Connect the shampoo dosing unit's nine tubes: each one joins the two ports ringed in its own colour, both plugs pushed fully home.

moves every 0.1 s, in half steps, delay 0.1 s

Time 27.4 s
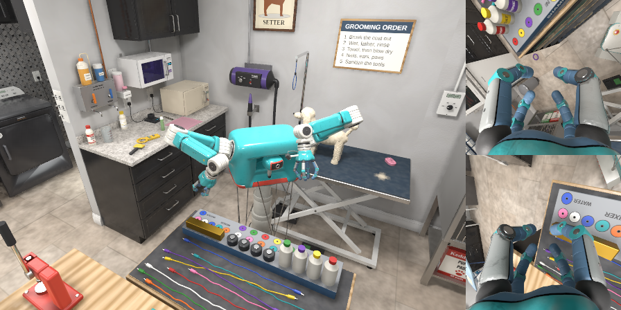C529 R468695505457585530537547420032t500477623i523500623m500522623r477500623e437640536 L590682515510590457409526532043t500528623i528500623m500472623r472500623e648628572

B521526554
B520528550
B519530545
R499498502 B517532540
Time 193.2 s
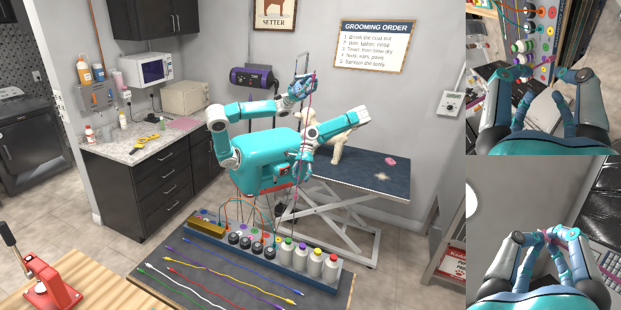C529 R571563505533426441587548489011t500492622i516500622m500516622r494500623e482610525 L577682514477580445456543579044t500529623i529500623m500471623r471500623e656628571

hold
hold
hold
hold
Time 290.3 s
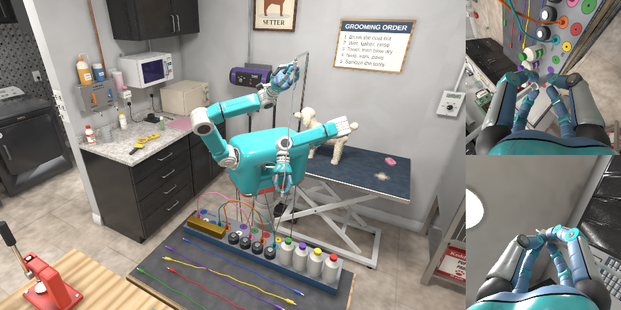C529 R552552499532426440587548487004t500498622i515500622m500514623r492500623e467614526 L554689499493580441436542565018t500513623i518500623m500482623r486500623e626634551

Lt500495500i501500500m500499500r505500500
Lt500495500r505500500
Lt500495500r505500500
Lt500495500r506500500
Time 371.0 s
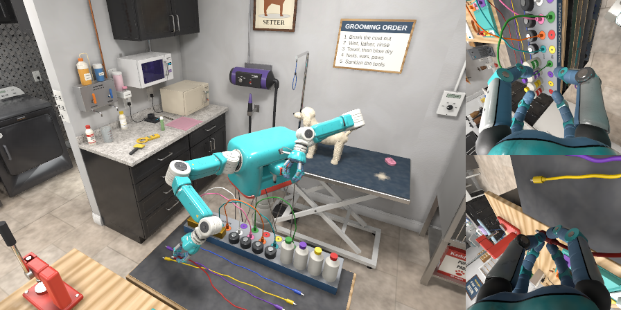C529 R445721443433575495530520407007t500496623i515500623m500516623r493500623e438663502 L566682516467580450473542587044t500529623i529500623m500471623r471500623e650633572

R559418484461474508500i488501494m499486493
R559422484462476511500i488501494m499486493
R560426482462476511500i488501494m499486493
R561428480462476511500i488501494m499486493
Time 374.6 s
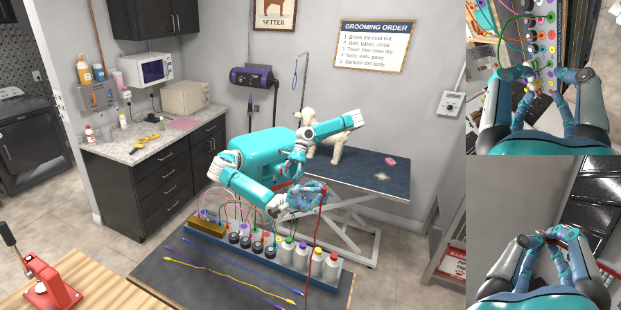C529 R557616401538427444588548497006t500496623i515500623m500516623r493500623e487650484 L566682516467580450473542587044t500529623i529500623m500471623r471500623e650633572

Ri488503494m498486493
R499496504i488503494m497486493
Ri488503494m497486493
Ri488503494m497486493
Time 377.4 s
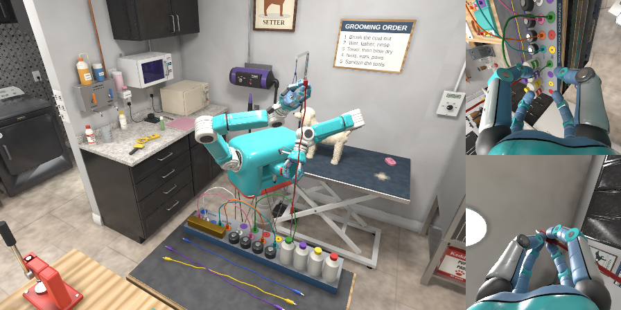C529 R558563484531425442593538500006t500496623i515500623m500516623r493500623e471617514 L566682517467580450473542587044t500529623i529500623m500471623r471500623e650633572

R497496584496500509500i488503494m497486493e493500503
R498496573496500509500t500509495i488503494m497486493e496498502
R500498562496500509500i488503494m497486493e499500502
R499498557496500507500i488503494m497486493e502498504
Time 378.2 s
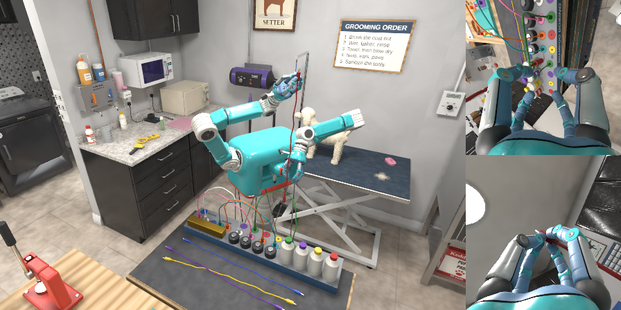C529 R557563508539426445588548498006t500496623i515500623m500516623r493500623e470617515 L566682517467580450473542586044t500529623i529500623m500471623r471500623e650633572

Ri488503494m497486492
Ri488503494m497486492
Ri488503494m497485492
Ri488503495m497486493
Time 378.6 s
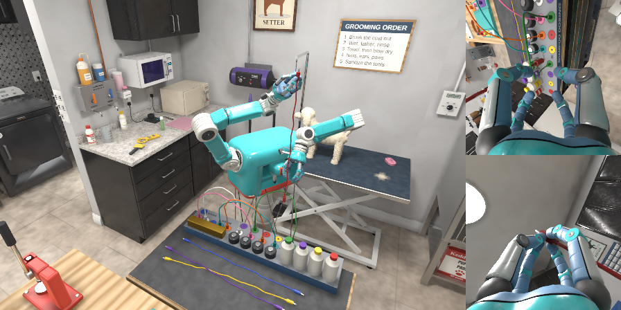C529 R558563508539426445588548498006t500496623i515500623m500515622r493500623e470617515 L566682516467580450473542587044t500529623i529500623m500471623r471500623e650633572

Ri488503494m497486493 L498504499
Ri488503494m497486493 L496516492
Ri488503494m497486493 L493530486
Ri488503494m497486493 L489542481
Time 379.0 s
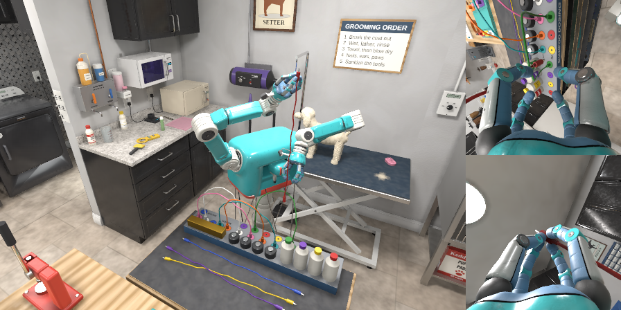C529 R558563508539426445588548498006t500496623i515500623m500515623r493500623e470617515 L566686515467580450473542587044t500529623i529500623m500471623r471500623e649634570

Ri488503494m497486493 L488548478
Ri488503494m497486493 L486546474
Ri488503494m497486493 L486542474
Ri488503494m497486493 L485534478
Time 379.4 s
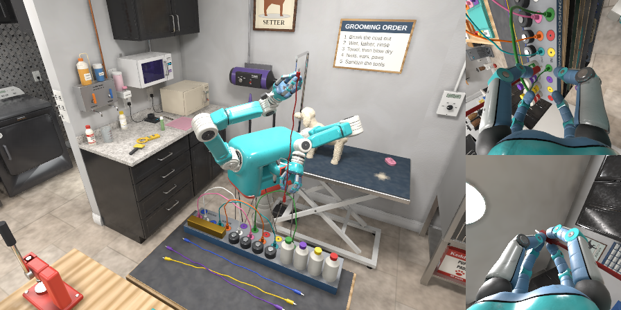C529 R558563508539426445588548498006t500496623i515500623m500516623r493500623e470617515 L563697509467580451473542587044t500529623i529500623m500471623r471500623e646640563

Ri488503494m497486493 L488522482
Ri488503494m497486493 L490512486
Ri488503494m497486493 L492506490
Ri488503494m497486493
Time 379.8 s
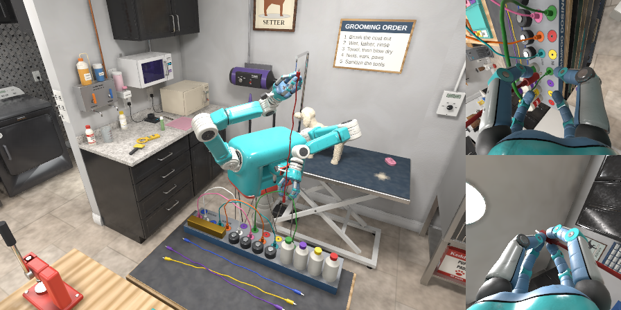C529 R558563508539426445588548498006t500496623i515500623m500516623r493500623e470617515 L560701506467580451473542587044t500529623i529500623m500471623r471500623e643642560

Ri488504494m497486493
Ri488504494m497486493
Ri488504494m497486493
Ri488504494m497486493 L499498502
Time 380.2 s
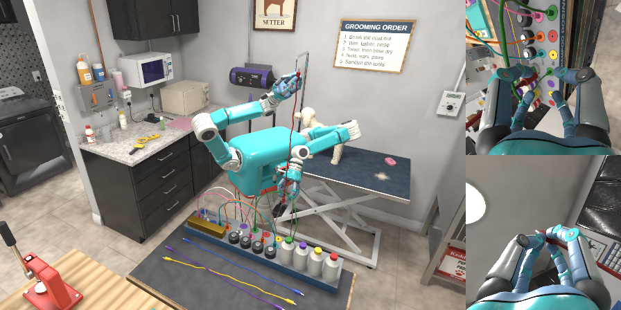C529 R558563508539426445588548498006t500496623i515500623m500516623r493500623e470617515 L560701505467580450473542587044t500529623i529500623m500471623r471500623e643642560

Ri488504494m496486493
Ri488504494m496486493
Ri488504494m496486493
Ri488504494m496486493
Ri488504494m496486493
Ri488504494m496486493 L503494507
Ri488504494m496486493 L511490519e512486515
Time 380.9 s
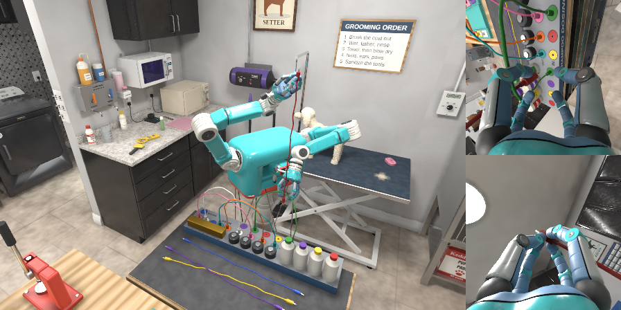C529 R558563508539426445588548498006t500496623i515500623m500516623r493500623e470617515 L561700506467580451473542587044t500529623i529500623m500471623r471500623e643642561

Ri488504494m496486493 L516482527
Ri488504494m496486493 L516472527
Ri488504494m496486493 L513462523
Ri488504494m496486493 L511458517
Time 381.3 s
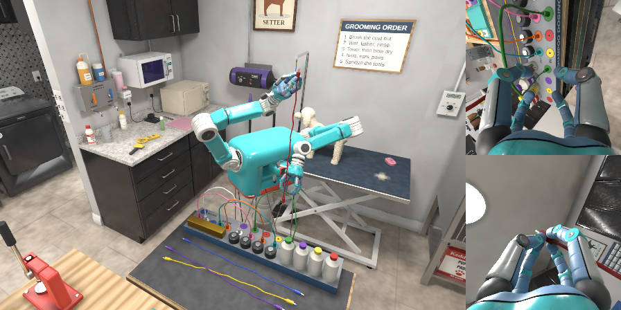C529 R558563508539426445588548498006t500496623i515500623m500516623r493500623e470617515 L564695511466580450473542586044t500529623i529500623m500471623r471500623e647638566

Ri488504494m496486493 L509456515
Ri488504494m496486493 L506454513
Ri488504494m496486493 L505458511
Ri488504494m496486493 L503466507
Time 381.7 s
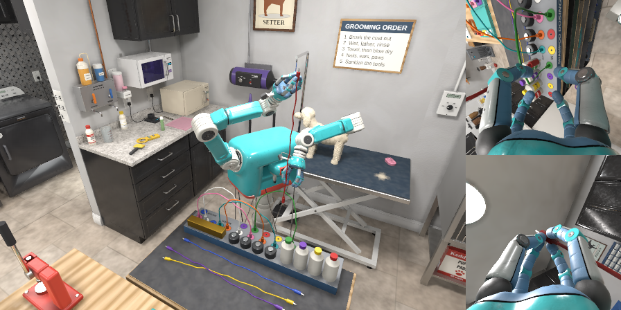C529 R558563508539426445588548498006t500496623i515500623m500516623r493500623e470617515 L566686514466580450473542587044t500529623i529500623m500471623r471500623e649635569

Ri488504494m496486493 L502476504
Ri488504494m496486493
Ri488504494m496486493
Ri488504494m496486493
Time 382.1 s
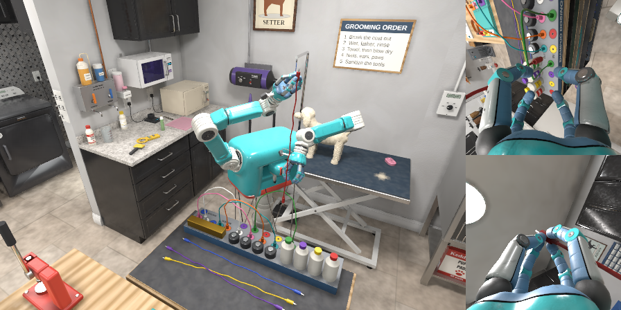C529 R558563508539426445588548498006t500496623i515500623m500516623r493500623e470617515 L566683514467580450473542587044t500529623i529500623m500471623r471500623e650634570

Ri488504494m496486493
Ri488504494m496486493
Ri488504494m496486493
Ri488504494m496486493
Ri488504494m496486493
Ri488504494m496486493
Ri488504494m496486493
Ri488504494m496486493
Ri488504494m496486493
Ri488504494m496486493 L498498499497500501500
Ri488504494m496486493 L496500495493500503500
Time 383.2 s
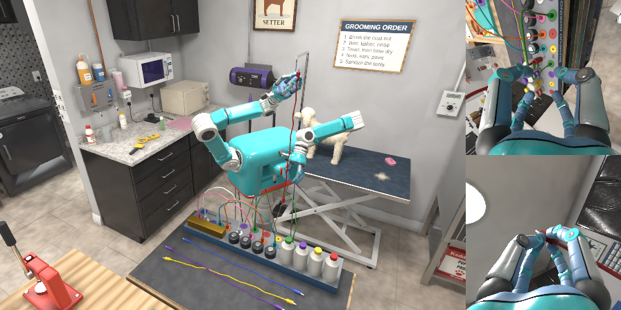C529 R558563508539426445588548498006t500496623i515500623m500516623r493500623e470617515 L566683514467580450473542586044t500529623i529500623m500471623r471500623e650634570

Ri488504494m496486493 L494502491492500504500
Ri488504494m496486493 L491502485495500504500
Ri488504494m496486493 L488502482496502502500
Ri488504494m496486493 L489500483496500502500
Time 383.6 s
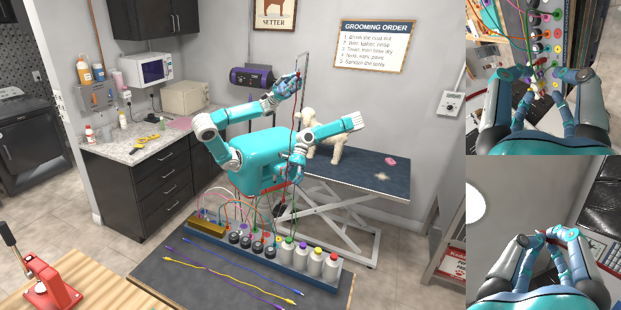C529 R558563508539426445588548498006t500496623i515500623m500516623r493500623e470617515 L564684511464577447472545585044t500529623i529500623m500471623r471500623e649635569

Ri488504494m496486493 L492498490
Ri488504494m496486493
Ri488504494m496486493
Ri488504494m496486493
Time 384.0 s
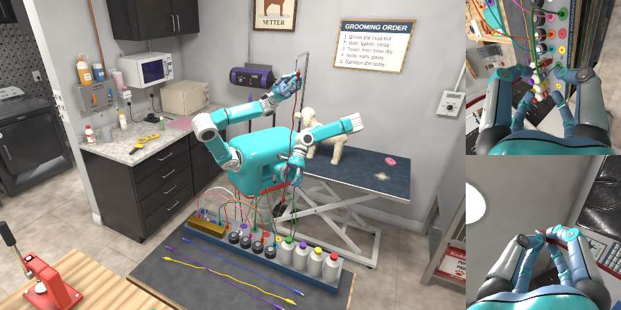C529 R558563508539426445588548498006t500496623i515500623m500516623r493500623e470617515 L563684509464576446471546584044t500529623i529500623m500471623r471500623e648636568

Ri488504494m496486493
Ri488504494m496486493
Ri488504494m496486493
Ri488504494m496486493
Ri488504494m496486493
Ri488504494m496486493
Ri488504494m496486493
Ri488504494m496486493 L498504499498500499500e496494502
Ri488504494m496486493 L495516497494502498500
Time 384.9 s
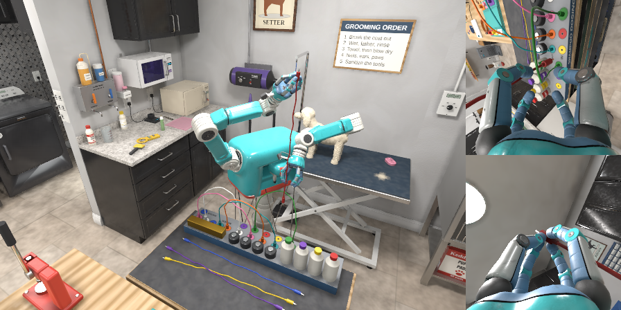C529 R558563508539426445588548498006t500496623i515500623m500516623r493500623e470617515 L563684509464576446471546584044t500529623i529500623m500471623r471500623e648635568

Ri488504494m496486493 L492528495489502498500
Ri488504494m496486493 L491542489485500497500
Ri488504494m496486493 L488548485482500498500
Ri488504494m496486493 L487548484484500499500
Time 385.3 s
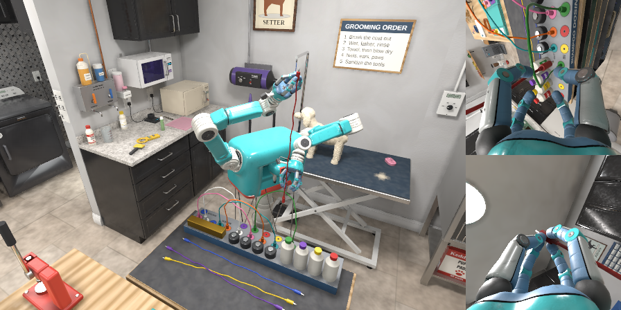C529 R558563508539426445588548498006t500496623i515500623m500516623r493500623e470617515 L562692507465571439473554579044t500529623i529500623m500471623r471500623e645638565

Ri488504494m496486493 L488542482487500498500
Ri488504494m496486493 L488534482489502498500
Ri488504494m496486493 L487522484492502497500
Ri488504494m496486493 L489514488496500499500
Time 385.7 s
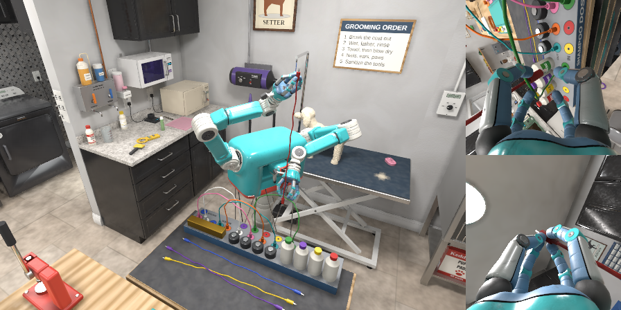C529 R558563508539426445588548498006t500496623i515500623m500516623r493500623e470617515 L559701503465566433474562574044t500529623i529500623m500471623r471500623e642643559

Ri488504494m496486493 L493506493
Ri488504494m496486493 L498500496
Ri488504494m496486493
Ri488504494m496486493 L499498502
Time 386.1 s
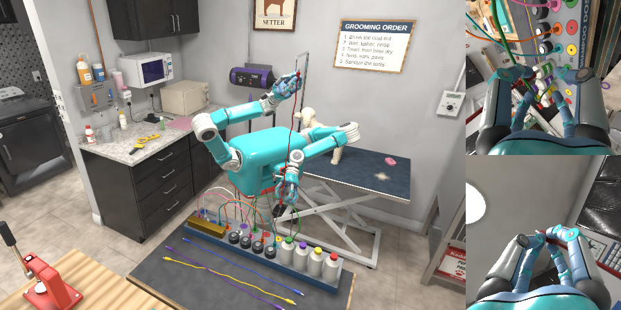C529 R558563508539426445588548498006t500496623i515500623m500516623r493500623e470617515 L558703501465565432474563573044t500529623i529500623m500471623r471500623e642645558

Ri488504494m496486493
Ri488504494m496486493
Ri488504494m496485493
Ri488504494m496485493
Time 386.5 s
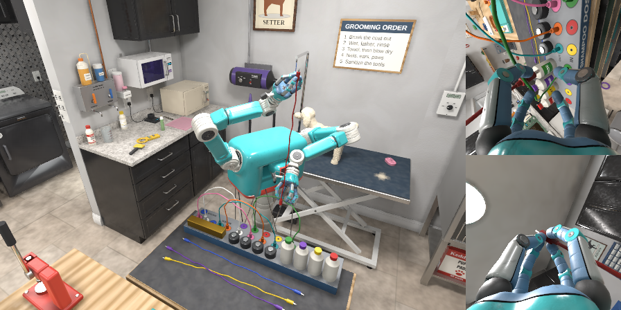C529 R558563508539426445588548498006t500496623i515500623m500516623r493500623e470617515 L557703501465565432474563574044t500529623i529500623m500471623r471500623e642645558

Ri488504494m496485493 Lt500496500i495500500m500505500r504500500
Ri488504494m496485493
Ri488504494m496485493 Lt500496500m500505500r504500500
Ri488504494m496485493 L499498502t500496500i495500500m500505500r504500500
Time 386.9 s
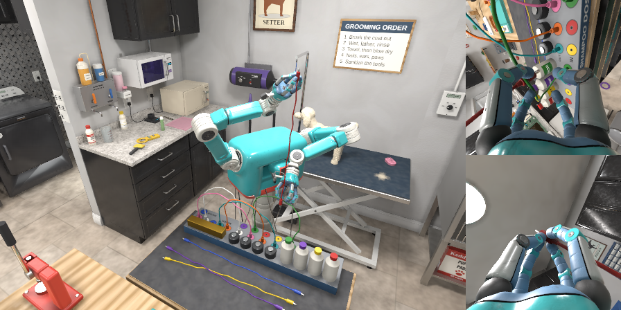C529 R558563508539426445588548498006t500496623i515500623m500515623r493500623e470617515 L557703501465565432474563574038t500526623i525500623m500475623r474500623e642645558

Ri488504494m496485492 Lt500496500i495500500m500505500r504500500
Ri488504494m496485492 Lt500496500i495500500m500505500r504500500
Ri488504494m496485492 Lt500496500i495500500m500506500r504500500
Ri488504494m496485492 Lt500496500i495500500m500506500r504500500
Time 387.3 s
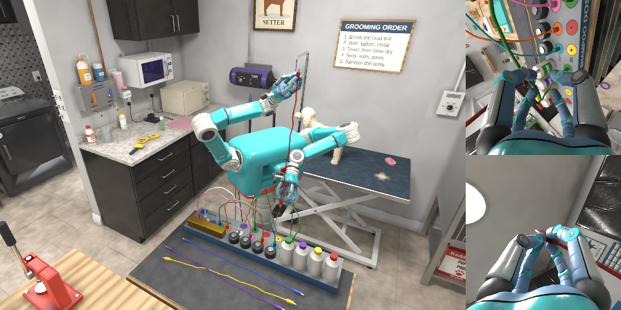C529 R558563508539426445588548498006t500496623i515500623m500515623r493500623e470617515 L557703501465565432474563573028t500521623i521500623m500479623r478500623e642645558

Ri488504494m496485492 Lt500496500i495500500m500506500r505500500
Ri488504494m496485492 Lt500496500i495500500m500506499r505500500
Ri488504494m496485492 Lt500496500i494500500m500506499r505500500
Ri488504494m496485492 Lt500496500i494500499m500506499r505500500
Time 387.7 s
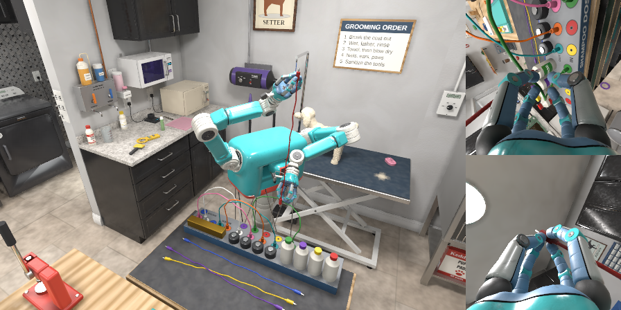C529 R558563508539426445588548498006t500496623i515500623m500515623r493500623e470617515 L557703501465565432474563574018t500516623i516500624m500485624r483500623e641645558

Ri488504494m496485492 Lt500496500i494500499m500506500r505500500
Ri488504494m496485492 Lt500496500i494500499m500505500r505500500
Ri488504494m496485492 Lt500496500i495500500m500506500r505500500
Ri488504494m496485492 Lt500496500i495500500m500506499r505500500
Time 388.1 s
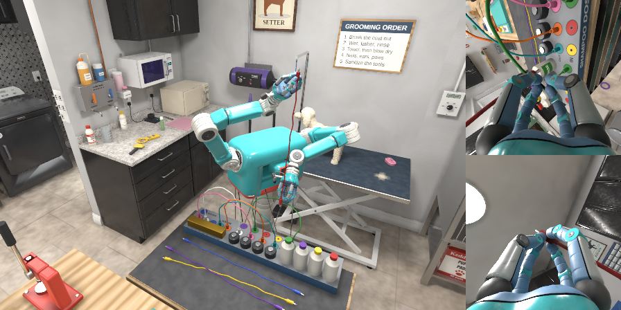C529 R558563508539426445588548498006t500496623i515500623m500515623r493500623e470617515 L557703501465565432474563574008t500511623i510500623m500490624r489500623e641645558

Ri488504494m496485492 Lt500496500i495500500m500507499r505500500
Ri488504494m496485492 Lt500496500i493500500m500508501r506500500
Ri488504494m496485492 Lt500495500i492500501m500508501r507500500
Ri488504494m496485492 Lt500494500i491500500m500509499r509500501
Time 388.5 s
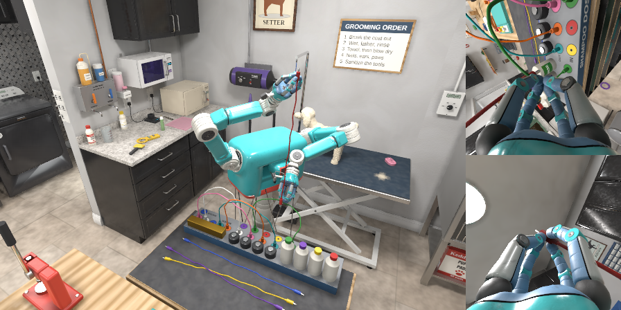C529 R558563508539426445588548498006t500496623i515500623m500515623r493500623e470617515 L557703501465565432474563574002t500508624i508500625m500493627r492500625e641645558

Ri488504494m496485492 Lt500493499i490500498r510500499
Ri488504494m496485492 Lt500492499
Ri488504494m496485492 Lt500492496i486500494m500514494r514500494
Ri488505494m496485492 Lt500483489i472500484m500529484r528500485
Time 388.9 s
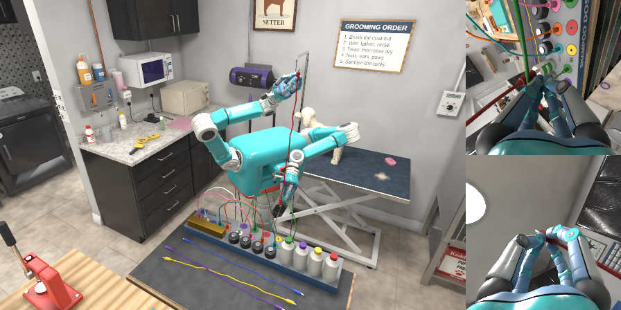C529 R558563508539426445588548498006t500496623i515500623m500515623r493500623e470617515 L557703501465565432474563574000t500507626i507500628m500493628r493500628e641645558

Ri489505494m496485492 Lt500474480i458500469m500542469r542500470
Ri489505494m496485492 Lt500470475i453500459m500547458r547500459
Ri489505494m496485492 Lt500498498i497500496m500503496r503500496
Ri488505494m496485492 Lt500499499i498500496m500501496r502500496
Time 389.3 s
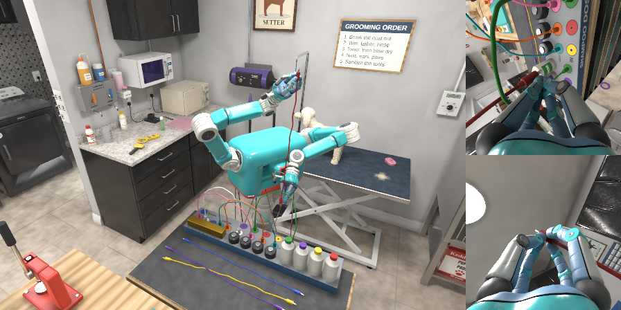C529 R558563508539426445588548498006t500496623i516500623m500515623r493500623e470617515 L557703501465565432474563574000t500504624i505500628m500495627r495500627e641645558

Ri488505495m496485492 Lt500498498i496500494m500504494r504500494
Ri489505495m496485492 Lt500496497i494500494m500506494r506500494
Ri489505495m496485492 Lt500495497i492500495m500508495r508500495
Ri488505494m496485492 Lt500495497i491500495m500509495r509500495
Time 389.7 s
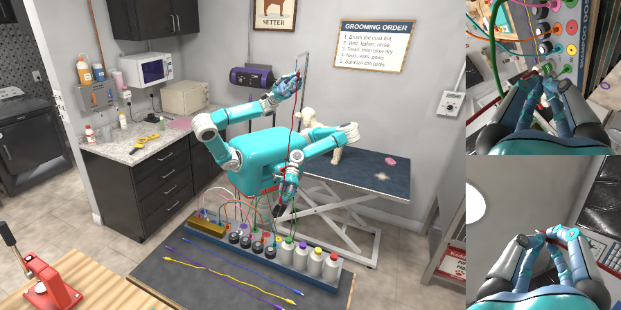C529 R558563508539426445588548498006t500496623i516500623m500515623r493500623e470617515 L557703501465565432474563574000t500506624i508500625m500493625r492500625e641645558

Ri488504494m496485492
Ri488504494m496485492
Ri488504494m496485492 Lt500501499i498500497m500502497r502500497
Ri488504494m496485492 Lt500514500i511500499m500488499r489500499
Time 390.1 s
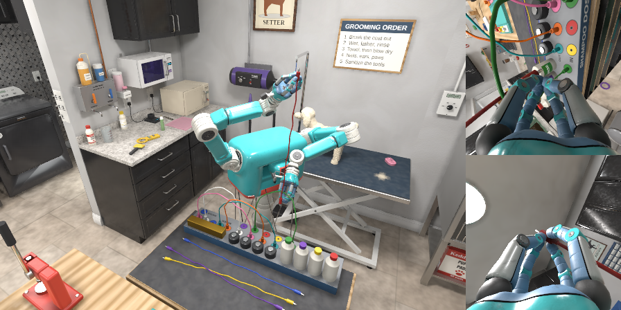C529 R558563508539426445588548498006t500496623i516500623m500515623r493500623e470617515 L557703501465565432474563574000t500506623i508500625m500493624r492500625e641645558

Ri488504494m496485492 Lt500522500i521500499m500479499r479500499
Ri488504494m496485492 Lt500522500i521500500m500479500r479500500
Ri488504494m496485492 Li515500500r485500500
Ri488504494m496485492 Lt500505500
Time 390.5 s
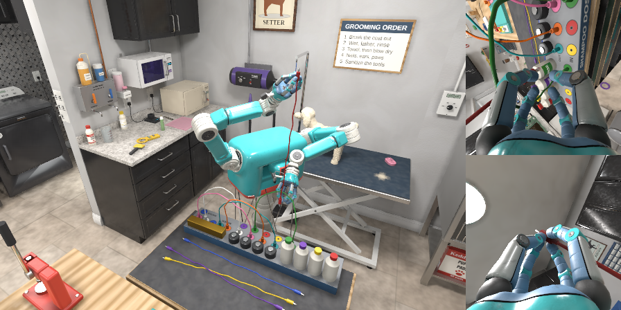C529 R558563508539426445588548498006t500496623i516500623m500515623r493500623e470617515 L557703501465565432474563574038t500527623i525500624m500476623r475500624e641645558

Ri488504494m496485492 Lt500501500
Ri488504494m496485492
Ri488504494m496485492
Ri488504494m496485492 Lt500499500i499500500r501500500
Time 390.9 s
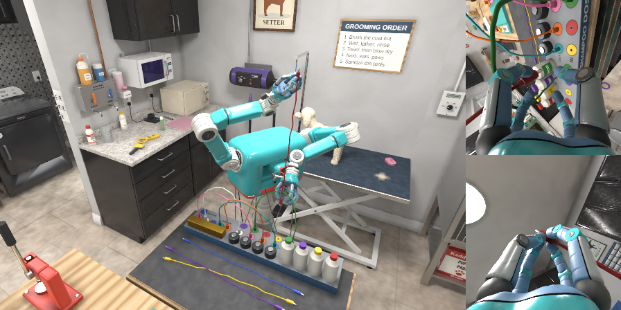C529 R558563508539426445588548498006t500496623i516500623m500515623r493500623e470617515 L557703501465565432474563574045t500530623i529500624m500471623r471500624e641645558

Ri488504494m496485492
Ri488504494m496485492 L501496503
Ri488504494m496485492 L506492513
Ri488504494m496485492 L513486523m500501500
Ri488504494m496485492 L517476528
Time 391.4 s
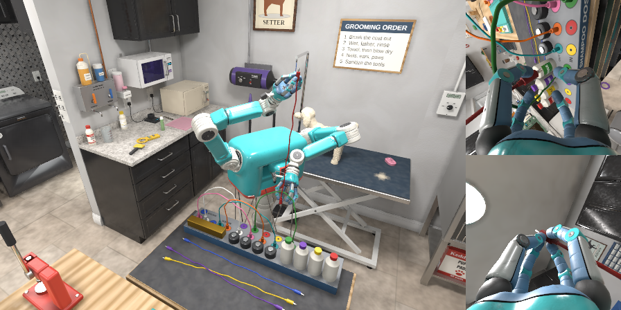C529 R558563508539426445588548498006t500496623i516500623m500515623r493500623e470617515 L558702503465565432474563574045t500529623i529500624m500471623r471500624e643644560

Ri488504494m496485492 L517466525
Ri488504494m496485492 L513460520
Ri488504494m496485492 L508458517e508468527
Ri489504494m496485492 L506456513
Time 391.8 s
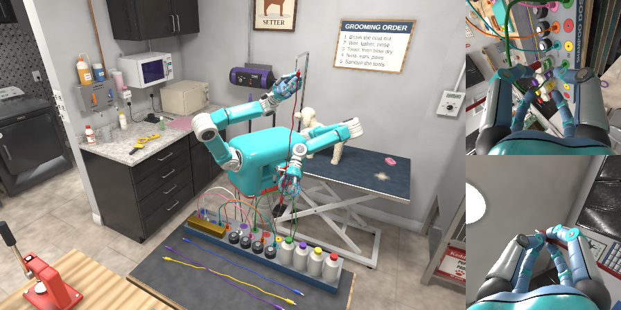C529 R558563508539426445588548498006t500496623i516500623m500515623r493500623e470617515 L562695507465565432474563573044t500529623i528500624m500472623r471500624e647638565

Ri489504494m496485492 L505454511
Ri489505495m496485492 L504460508
Ri489504495m496485492 L504470505
Ri489504495m496485492 L501482503
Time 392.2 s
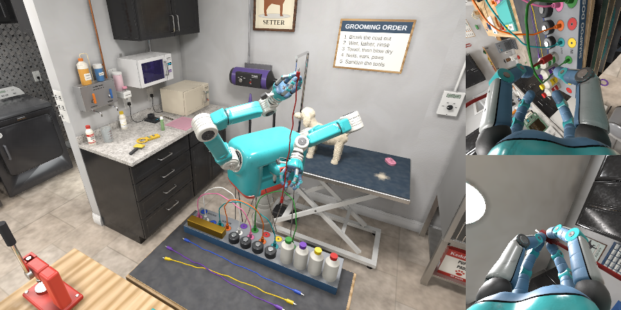C529 R558563508539426445588548498006t500496623i516500623m500515623r493500623e470617515 L563686509465565432474563573044t500529623i528500624m500472623r471500624e648633570

Ri488504495m496485492
Ri488504495m496485492
Ri488504494m496485492
Ri488504494m496485492
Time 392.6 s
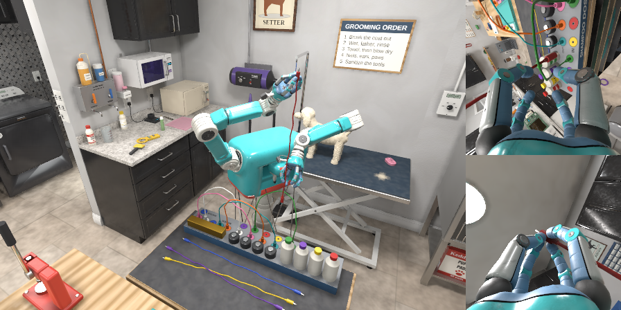C529 R558563508539426445588548498006t500496623i516500623m500515623r493500623e470617515 L563685509465565432474563573044t500529623i528500624m500472623r471500624e648633570

Ri488504494m496485492
Ri489504494m496485492
Ri489504494m496485492
Ri489504494m496485492
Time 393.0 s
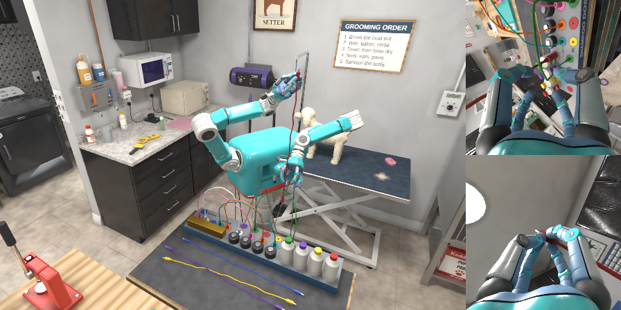C529 R558563508539426445588548498006t500496623i516500623m500515623r493500623e470617515 L563685509465565432474563573044t500529623i528500624m500472623r471500624e648633570

Ri489504495m496485492
Ri489504495m496485492
Ri489504495m496485492
Ri488504495m496485492
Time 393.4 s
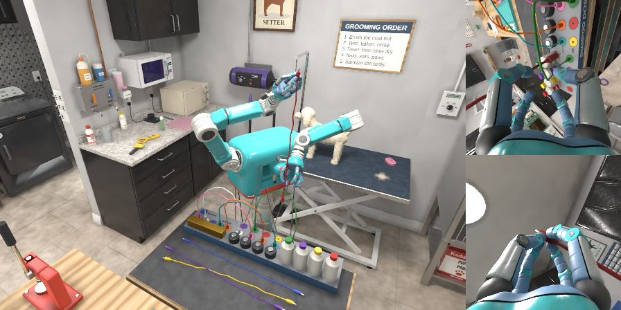C529 R558563508539426445588548498006t500496623i516500623m500515623r493500623e470617515 L563685509465565432474563573044t500529623i528500624m500472623r471500624e648633570

Ri488504495m496485492 L498506499503500499500
Ri488504494m496485492 L494520494511500502500
Ri488504494m496485492 L489536488518498502500
Ri488504494m496485492 L482550483522498503500
